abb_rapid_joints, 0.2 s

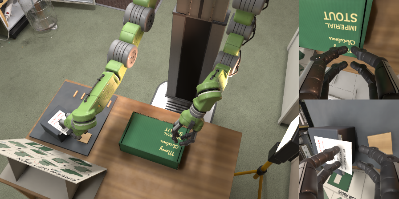R joints 5 49 7 33 109 116 60, 641 -374 845, -13 -52 -85, 22 82 -53, 36, tips 18 -25 146, 18 27 146, -18 24 146, -18 -27 146. L joints -7 -10 49 82 52 -121 -37, 559 91 901, 37 -23 -90, 3 97 -24, 4, tips 19 10 147, 18 -10 147, -18 -10 147, -18 11 147. Torso joints 684. Base. Camera 1058 147 1910, -53 -19 -83, -34 94 -1
T_ROB_R: MoveAbsJ [4.6,49.4,7.2,33.1,109.5,116.2,60.1], vmax, fine, tool0;
T_ROB_R: g_MoveTo 36.3;
T_ROB_R: Set_thumb [18.3,-25.3,146.0];
T_ROB_R: Set_index [18.4,27.0,145.8];
T_ROB_R: Set_middle [-18.4,23.5,145.8];
T_ROB_R: Set_ring [-18.4,-26.7,146.0];
T_ROB_L: MoveAbsJ [-7.1,-9.6,49.3,82.2,52.1,-120.7,-37.0], vmax, fine, tool0;
T_ROB_L: g_MoveTo 4.4;
T_ROB_L: Set_thumb [18.6,10.0,146.9];
T_ROB_L: Set_index [18.4,-10.4,146.5];
T_ROB_L: Set_middle [-18.4,-10.3,146.6];
T_ROB_L: Set_ring [-18.4,10.7,146.5];
Set_torso [684.1];
Set_base [0.0,0.0,0.0];

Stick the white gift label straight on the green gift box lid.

T_ROB_R: MoveAbsJ [4.6,49.7,7.0,32.9,109.7,116.3,60.0], vmax, fine, tool0;
T_ROB_R: g_MoveTo 29.2;
T_ROB_R: Set_thumb [18.3,-21.8,145.3];
T_ROB_R: Set_index [18.4,23.3,145.0];
T_ROB_R: Set_middle [-18.4,18.8,144.5];
T_ROB_R: Set_ring [-18.4,-19.5,144.3];
T_ROB_L: MoveAbsJ [-7.1,-9.5,49.2,82.1,52.1,-120.7,-37.1], vmax, fine, tool0;
T_ROB_L: g_MoveTo 4.6;
T_ROB_L: Set_thumb [18.6,9.9,147.0];
T_ROB_L: Set_index [18.4,-10.4,146.6];
T_ROB_L: Set_middle [-18.4,-9.9,147.0];
T_ROB_L: Set_ring [-18.4,10.5,146.7];
Set_base [-0.1,0.0,0.0];
